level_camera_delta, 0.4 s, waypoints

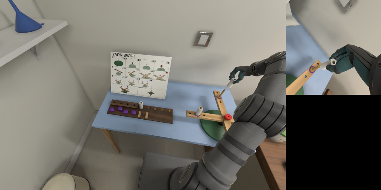R 504 439 479, 0 100 0, 1 0 100, 17, tips 13 24 104, 18 53 105, 3 54 106. Base. Camera 682, 0 76 65, 100 0 0

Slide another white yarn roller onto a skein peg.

R494538503501500498485t501508498i500496499m501497498 B500500500
